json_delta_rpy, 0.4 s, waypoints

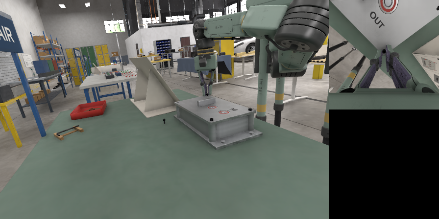R 445 -225 954, 0 -1 -100, 47 -89 0, 9. Base. Camera 1070 247 1139, -60 -74 -30, -75 65 -12

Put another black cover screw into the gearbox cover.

{"arm": {"position": {"x": -0.1, "y": 6.6, "z": -1.1}, "rotation": {"roll": 0.4, "pitch": 0.1, "yaw": -55.2}, "grip": 0.00}, "base": {"forward": 0.1, "left": 0.0, "turn_left": 0.0}}
